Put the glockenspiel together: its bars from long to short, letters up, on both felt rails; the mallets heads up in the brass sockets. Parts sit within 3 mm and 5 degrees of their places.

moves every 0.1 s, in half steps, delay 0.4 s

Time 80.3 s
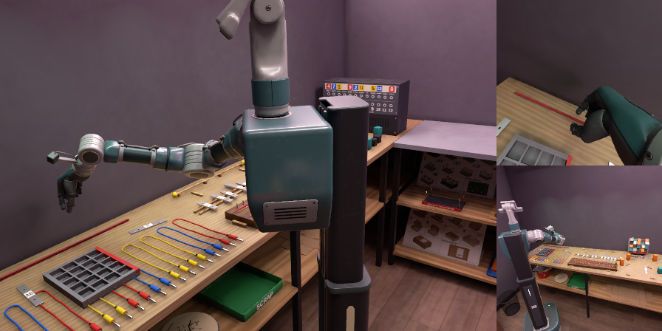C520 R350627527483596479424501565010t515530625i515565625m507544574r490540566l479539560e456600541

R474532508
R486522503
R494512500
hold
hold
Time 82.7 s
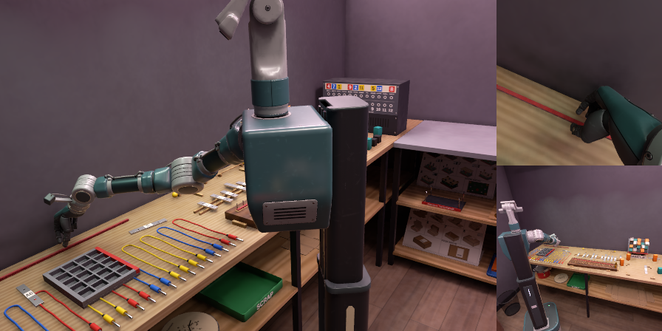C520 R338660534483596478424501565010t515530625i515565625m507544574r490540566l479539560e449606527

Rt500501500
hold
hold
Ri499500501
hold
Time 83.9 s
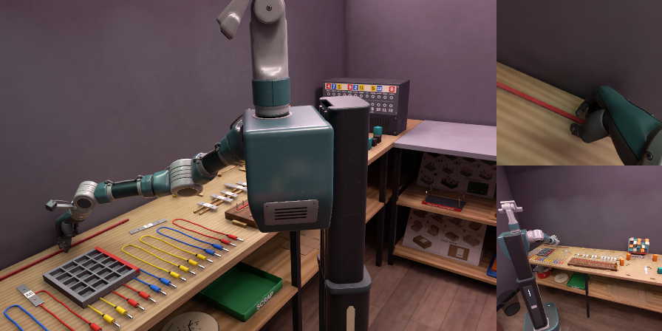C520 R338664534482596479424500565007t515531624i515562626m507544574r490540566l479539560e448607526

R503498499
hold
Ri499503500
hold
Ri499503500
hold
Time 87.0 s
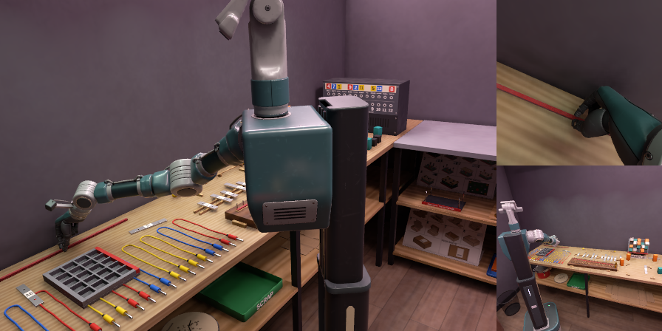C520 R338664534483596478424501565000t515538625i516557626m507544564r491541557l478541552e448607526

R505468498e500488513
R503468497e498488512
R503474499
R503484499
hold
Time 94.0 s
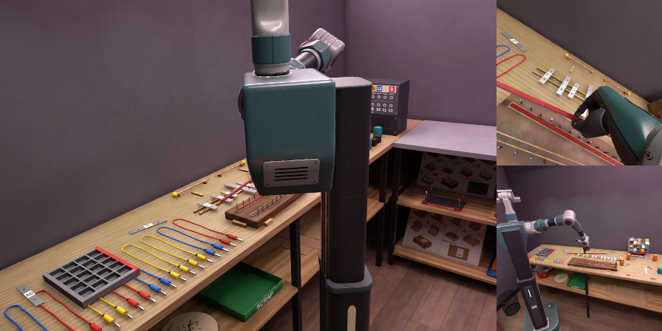C520 R510635603494599486423504563000t516538624i516557626m507545562r490543556l478542551e559523551

R529526502e506532502
R511524500e501526504
R501518498e495520509
R497510497t500507498i500493497
R499504497t500505499i500495498m500500502r500500501l501499502
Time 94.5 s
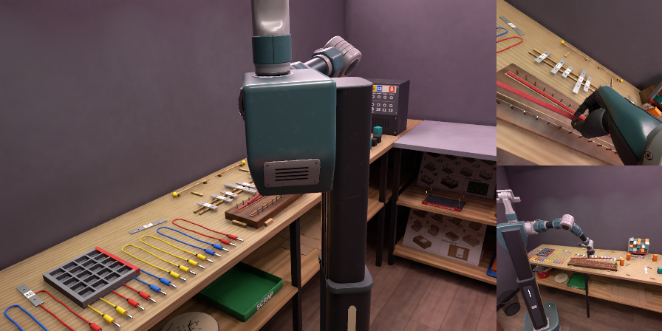C520 R528640605495599487423504563000t517538624i516557626m507545562r490543556l478542551e567529546

Rm500499503r500499502
Rm500499504r500499503l501499503
hold
hold
hold
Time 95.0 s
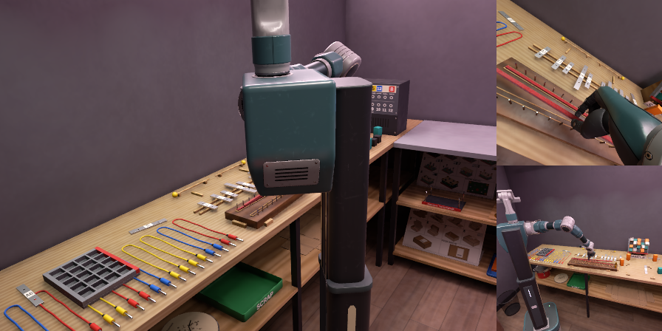C520 R529643605495599487423505563000t517538624i516558626m507545564r490542557l478541552e566532547

hold
hold
hold
R497500497
R494500498
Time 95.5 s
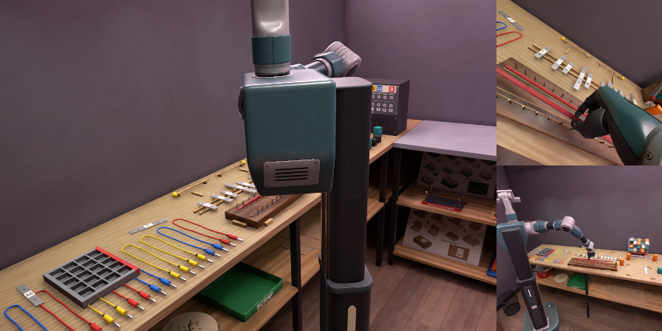C520 R529643605495599487423505563000t517538624i516558626m507544567r490542559l479541554e566532547

Rt499506499i501495499m500500501r500500501
hold
R497498497
hold
hold
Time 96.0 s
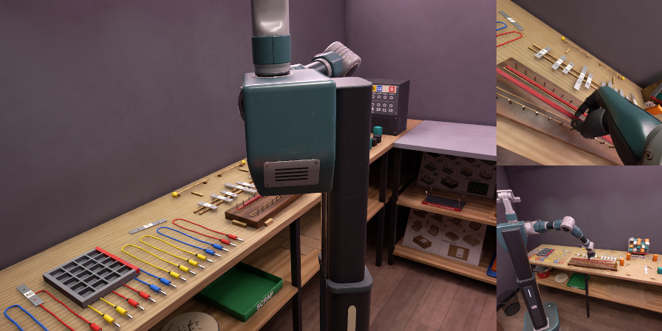C520 R528643605495599487423505563000t516538625i516558626m507544567r490542560l479541554e566532547

R499500497500498500500
R499500497500496500500
R498500499501492498500
R496500499501490498500
R496502499501488498500
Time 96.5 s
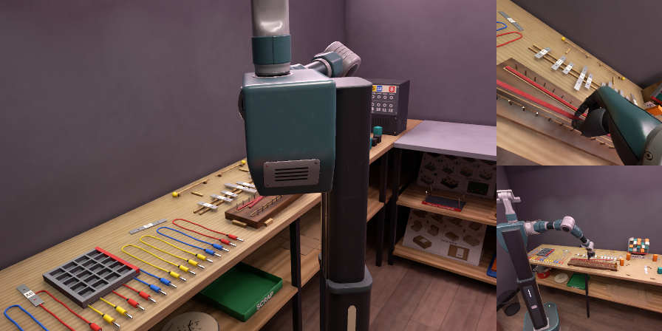C520 R528643605495599487422505563000t515538625i516558626m507544568r490542560l479541554e566532547

R499504497499488497500
R501506498499488497500
R501510498501490498500
R501514496
R504514495
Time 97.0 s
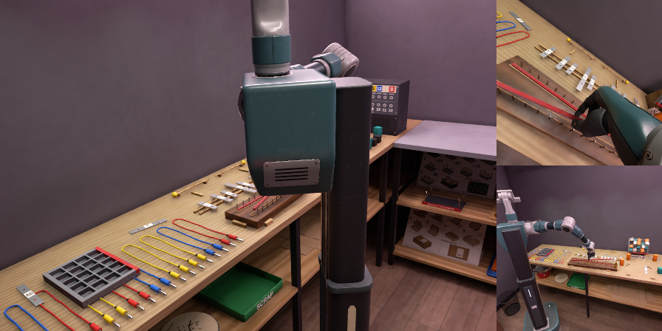C520 R528644605498599486417506556000t515538625i516558626m507544568r490542560l479541554e565533549

R504508495
R501504496
hold
hold
hold
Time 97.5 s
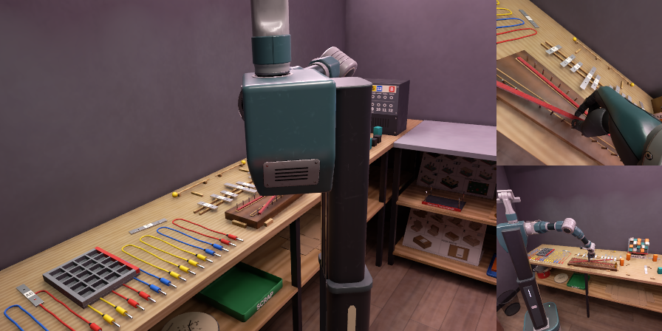C520 R529647605499599486415506552000t515538625i516558626m507544568r490542560l479541554e564536549

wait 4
R497494497499500497500
R497488497499502497500
R496484499499506497500
R496486499501508498500
R496490499501510498500
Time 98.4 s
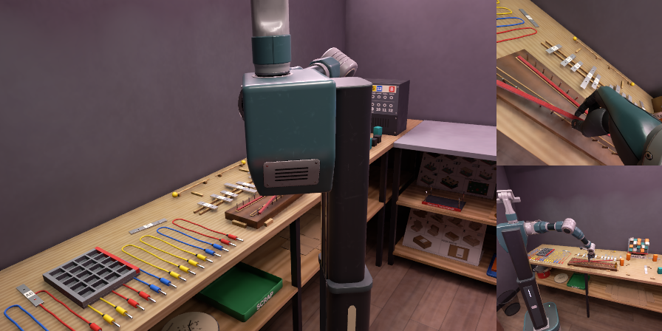C520 R530647605500599486415507552000t515538625i516558626m507544568r490542560l479541554e564535550

R496494499503512499500
R498498499503512499500
R496502499503510499500
R498510499
R497514497500504500500
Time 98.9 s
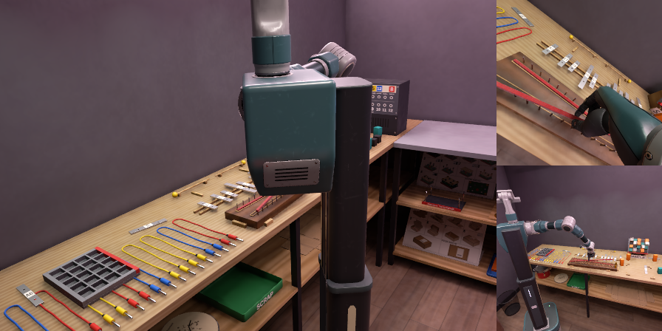C520 R529644605500599486419508558000t515538625i516558626m507544568r490542560l479541554e564531549

R499512497
R499506497
R499502497
hold
Rt502505498
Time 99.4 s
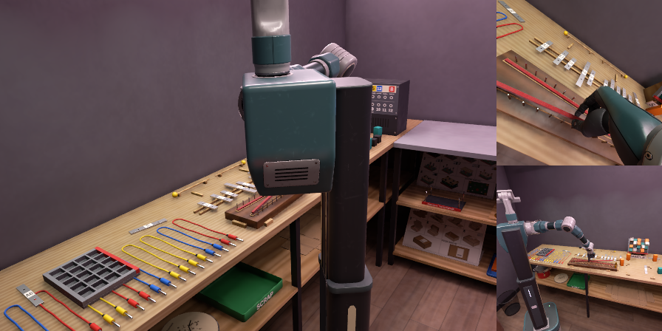C520 R529647605500599487423508563000t515538625i516558626m507544568r490542560l479541554e564533549

hold
hold
hold
hold
R496498499
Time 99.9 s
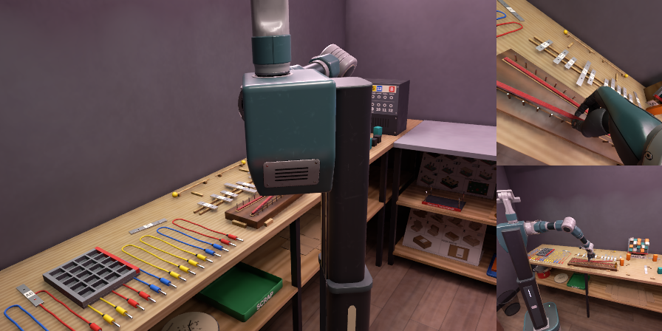C520 R529647605500599487423508563000t516538625i516558626m507544568r490542560l479541554e564533549

R496500501
R494502500
R494504500
R496506499
R496508499
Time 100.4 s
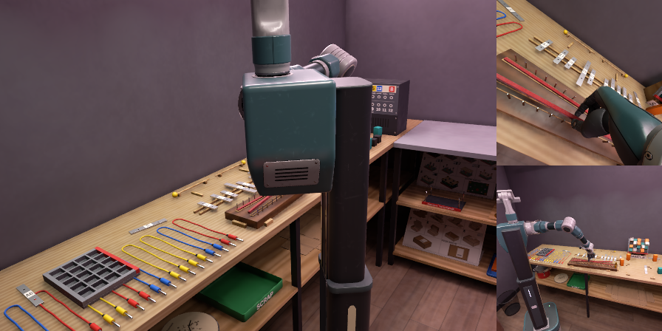C520 R529647605500599487423508563000t516538624i516558626m507544568r490542560l479541554e564533550

R496506499
R494504500
R494502500t500505498
R494500500
R496500501
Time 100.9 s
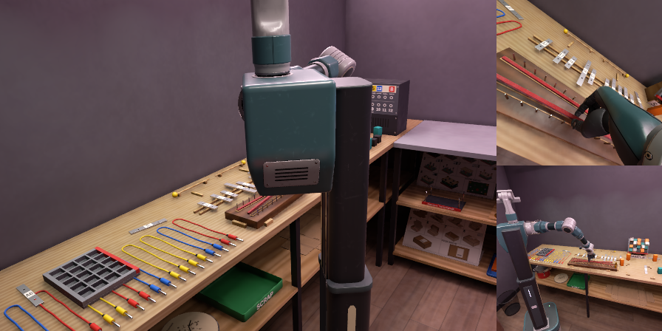C520 R528649606500599487423508563000t516538624i516558626m507544568r490542560l479541554e563535550

R496502501
hold
hold
hold
hold
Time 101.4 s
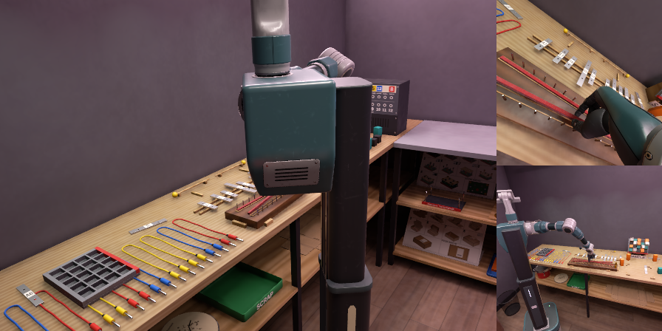C520 R527650606500599487423508563000t516538624i516558626m507544568r490542560l479541554e563536551

hold
R499496497
R501494496502498501500
R502492494502496501500
R502494494
R502496494500496500500
R502500494
R502502494501498498500
R501502496
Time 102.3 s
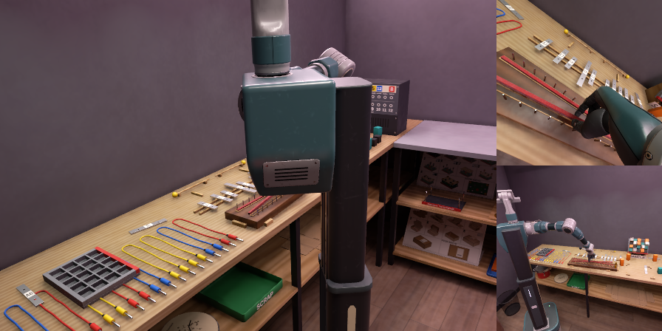C520 R528649606500599488421507561000t516538624i516558626m507544568r490542560l479541554e564536550

hold
Rt499505499i501493498
hold
hold
hold
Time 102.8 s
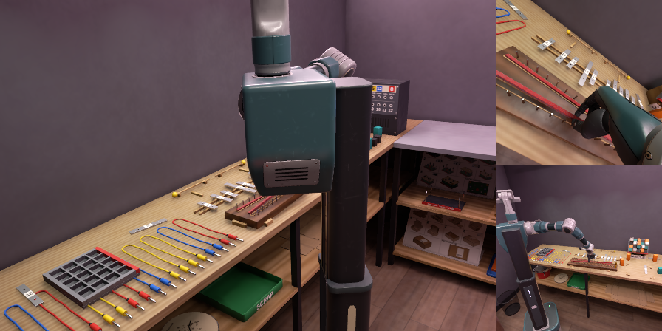C520 R529650605500599488421508560000t516538624i516558626m507544568r490542560l479541554e564536550

R499494497
R499490497
R499488497
R497490497
hold
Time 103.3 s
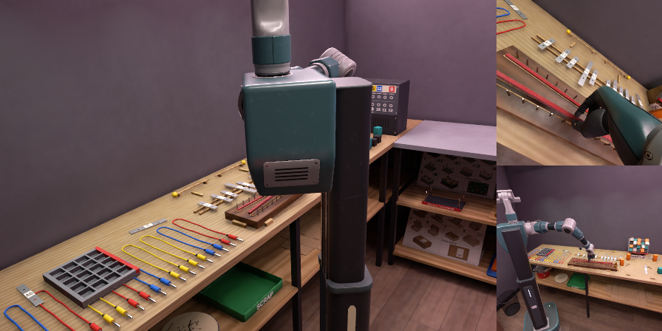C520 R529650606500599488421508560000t515538625i516558626m507544568r490542560l479541554e564536550

hold
R499498497
hold
hold
R499498497
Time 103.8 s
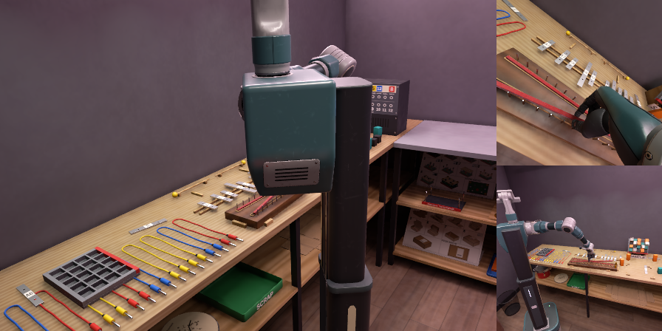C520 R529648605500599488421508560000t515538625i516558626m507544568r490542560l479541554e564534550

R500496500
R502496501500502500500
R501496503499504502500
R501498503500504500500
R500498500500504500500
hold
R499498497
Rt502506498i501495498
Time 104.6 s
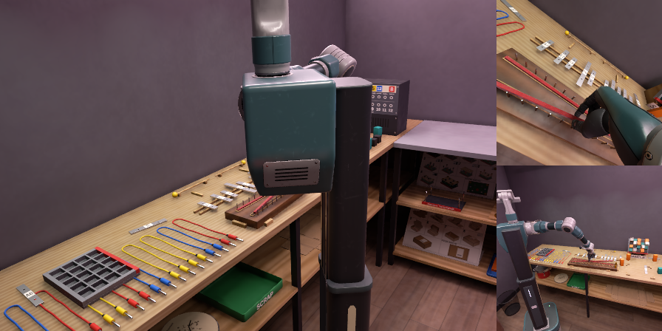C520 R529647606499599487421507561000t515538625i516558626m507544568r490542560l479541554e564534550

hold
hold
hold
hold
R499502497
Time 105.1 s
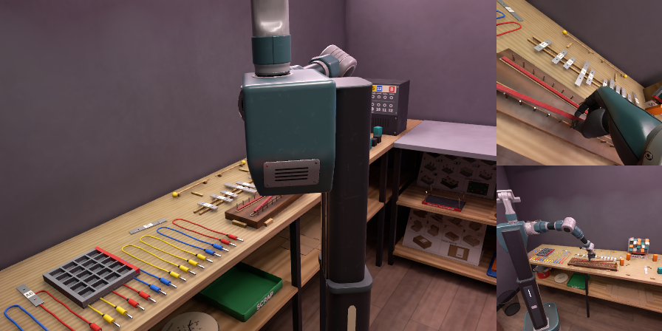C520 R529647606499599487422508563000t515538624i516558626m507544568r490542560l479541554e564534550

R499504497
R498506499
R496506499500502500500
hold
R497500497500504500500
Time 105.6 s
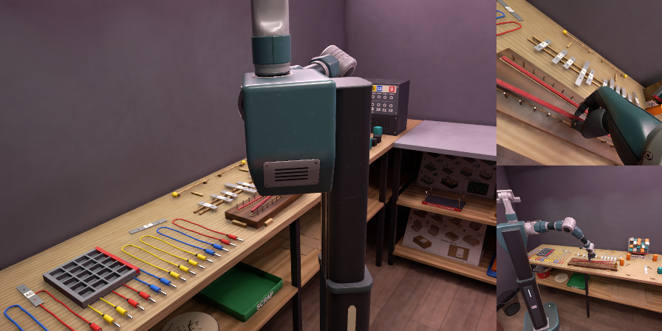C520 R530648606499599487422507563000t516538624i516558626m507544568r490542560l479541554e564534550

hold
R499500497501504498500
R498500499501504498500
R496500499500504500500
hold
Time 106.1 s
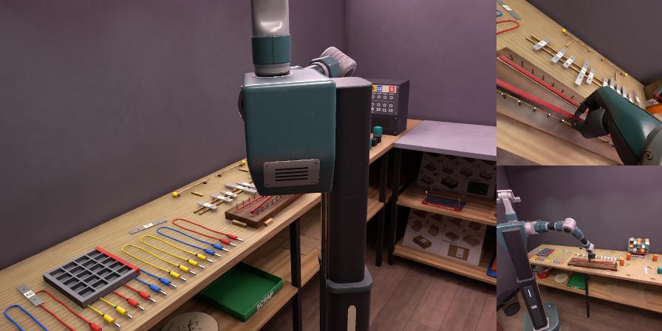C520 R529649606499599487424508564000t516538624i516558626m507544568r490542560l479541554e564535550

R499500497502502501500
hold
hold
hold
hold
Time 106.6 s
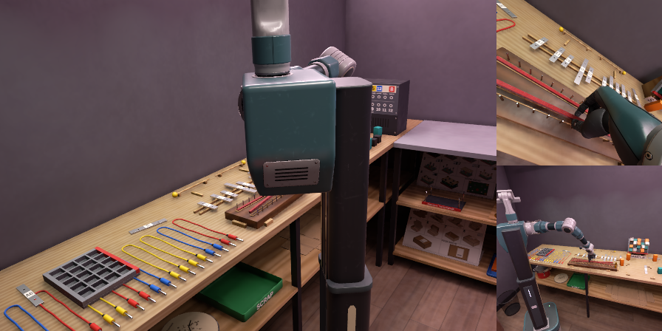C520 R529649607499599488426507566000t516538624i516558626m507544568r490542560l479541554e564535550

hold
hold
R499496497
R499494497
R499494496
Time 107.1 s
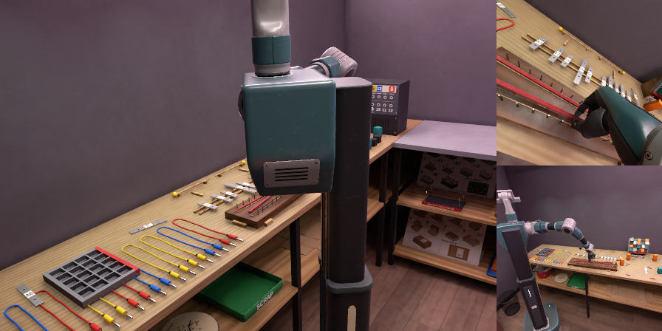C520 R529649607499599488426507567000t516538624i516558626m507544568r490542560l479541554e564535549

R499496496500498500500
R501496496
R501496496500498500500
R501498496500498500500
R501498496
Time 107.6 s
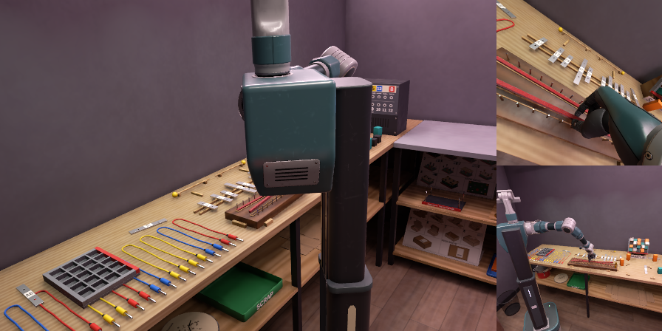C520 R530648606499599488425507566000t516538624i516558626m507544568r490542560l479541554e564535549

R501498496500498500500
R501498496
R501500496500498500500
hold
hold
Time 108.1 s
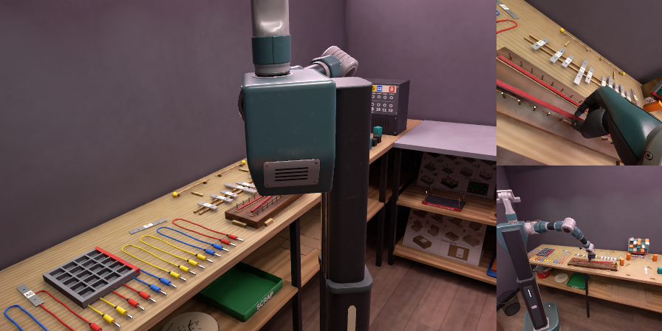C520 R530648606499599488424507565000t516538624i516558626m507544568r490542560l479541554e565535549

R499498497
hold
hold
hold
hold
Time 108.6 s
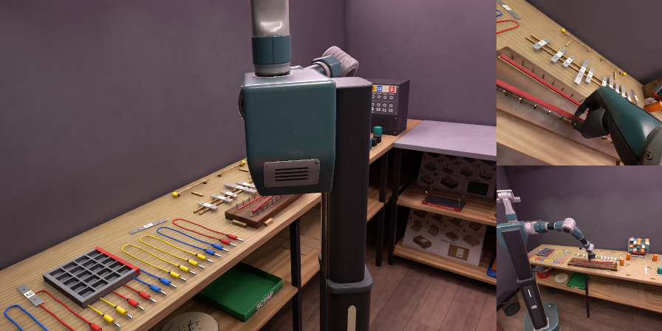C520 R531648606499599488424507564000t516538624i516558626m507544568r490542560l479541554e565535549

hold
R499498496501500498500
hold
R499498496503500499500
R497500497503500499500
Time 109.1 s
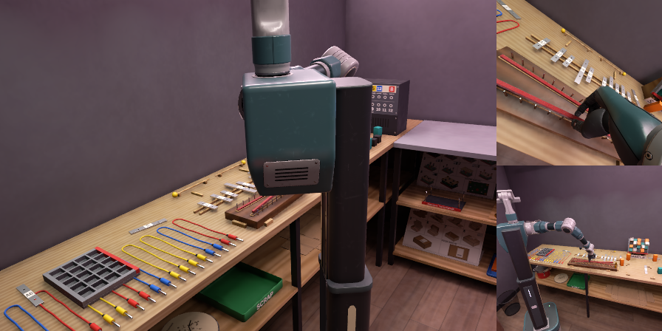C520 R531648606499599488424507564000t516538624i516558626m507544568r490542560l479541554e565535549

hold
R496500499501500498500
R496498499503500497500
R496498499
R497500497503500499500
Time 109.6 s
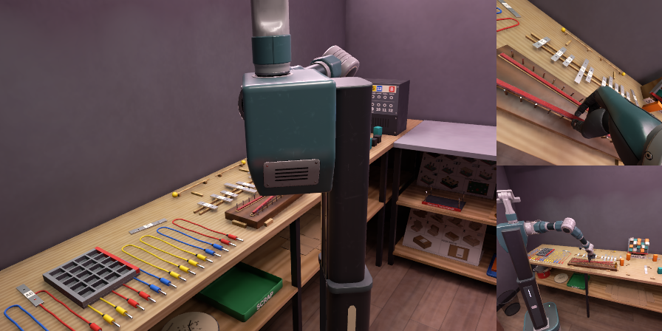C520 R531648606500599489424507564000t516538624i516558626m507544568r490542560l479541554e565534548

hold
R494500498503498499500
R494502498
R494502498
R494502498
